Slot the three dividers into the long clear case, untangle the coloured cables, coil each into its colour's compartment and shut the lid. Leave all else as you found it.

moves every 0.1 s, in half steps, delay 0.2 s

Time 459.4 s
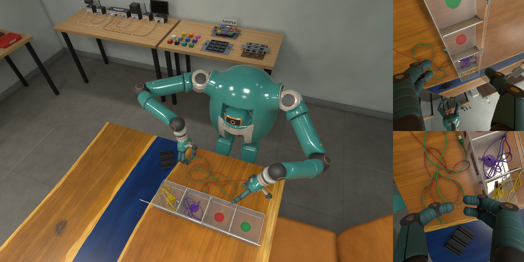C548 R481776442514597478438491422016t500483629i512516630m488516631e419714501 L540762387440580503454468417101t500560645i512442647m488443647e636749419

R540552511516498510500 L526468505547458529500t500497500i500502500m500503500
R533556509514500503500 L521470504548460528500t500494500i500504500m500505500
R526556508514500500500 L517474503546464525500t500501500i500499500m500499500
R520548505511500500500 L511482503533476518500t500502500
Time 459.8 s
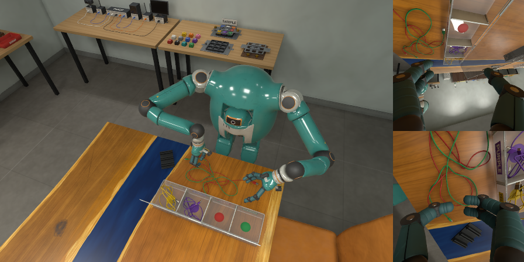C548 R492787445500600493441494419016t500483630i512516630m488516630e428723485 L547754389422563501493493401095t500557646i512444647m488444647e644755428

R516536504507500501500 L506488503519486510500
R509518503 L501494501507494504500
hold
R500500500
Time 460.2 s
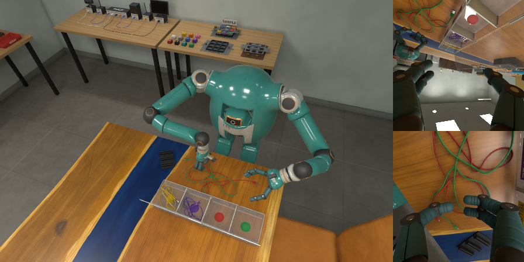C548 R496796447500600500441500419016t500483630i512516630m488516630e431728482 L549750389415553500509514401097t500558646i512444647m488444647e646758431

hold
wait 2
R500520503501494499500i500499501
R503542506501486499500
R503552506500486500500i500499500
